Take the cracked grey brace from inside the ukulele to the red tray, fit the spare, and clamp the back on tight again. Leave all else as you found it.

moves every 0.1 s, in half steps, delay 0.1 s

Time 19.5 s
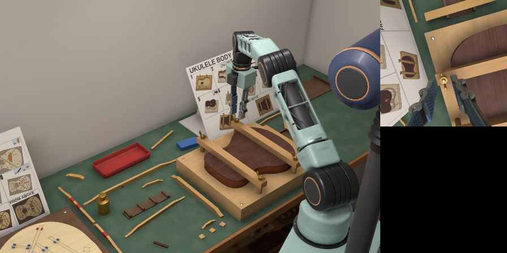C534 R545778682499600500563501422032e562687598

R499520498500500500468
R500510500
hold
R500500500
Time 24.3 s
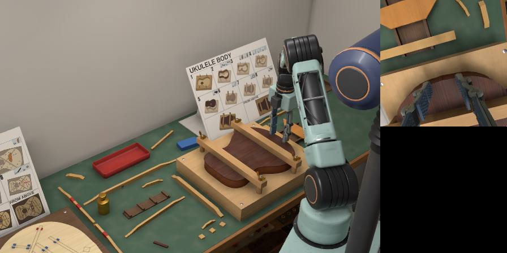C534 R582789665499600500563501422050e575671591

R458506468
R474484478
R487460489
R489450490
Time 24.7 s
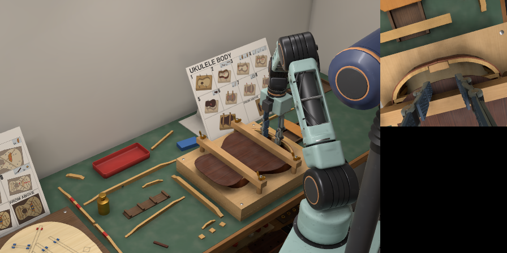C534 R574788659500600500563500422050e571668587

R478460481
R456480466
R443498457
R453520465
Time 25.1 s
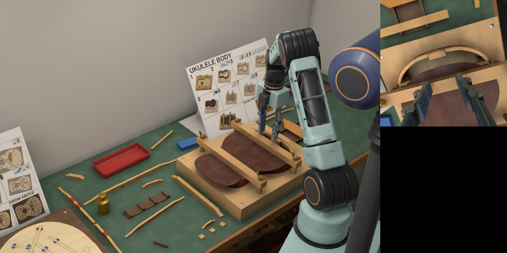C534 R569780655499600500563501422050e570662581

R476538481
R492548494
R495544495
R482526486
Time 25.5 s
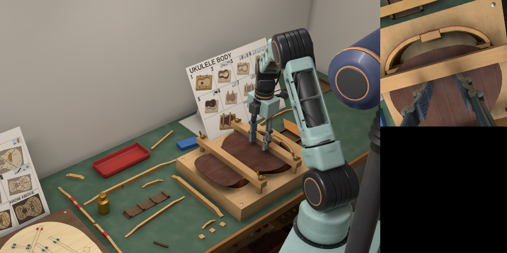C534 R562787649500600500563500422050e566663580

R466510472
R448510460
R440510452
R439510450
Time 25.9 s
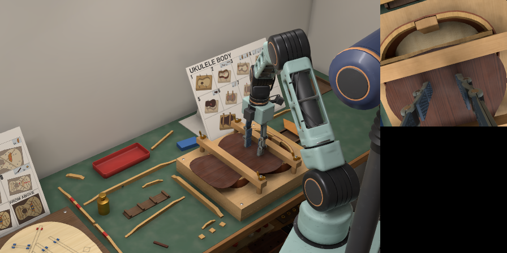C534 R556789645500600501563501422050e563662578

R439510450
R448510458
R461508469
R478494481
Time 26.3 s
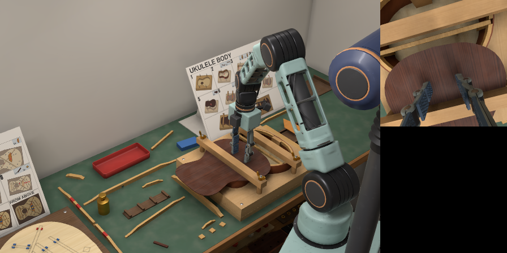C534 R545789635500600501563501422050e558660572

R497480495
R519478516
R539490531
R555500543
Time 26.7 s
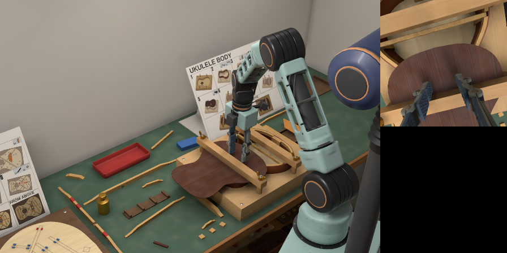C534 R544786634500600500563500422050e559658570

R560502546
R550500541
R534500528
R516500514
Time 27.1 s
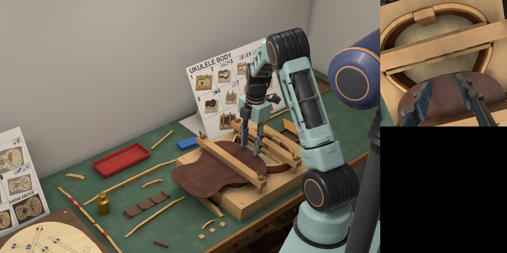C534 R556786644499600499563500422050e563661576

hold
hold
hold
hold
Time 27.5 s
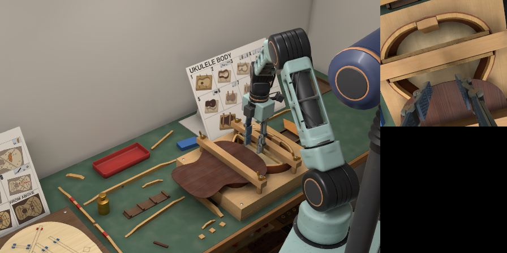C534 R558786646499600500563500422050e564661577

hold
hold
R499500498
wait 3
R500516500
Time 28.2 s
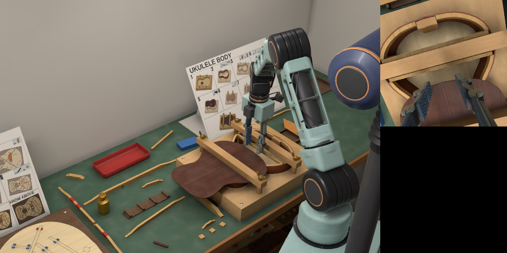C534 R558786645499600500563500422050e564661577

R497530497
R479524485
R459508469
R441510456
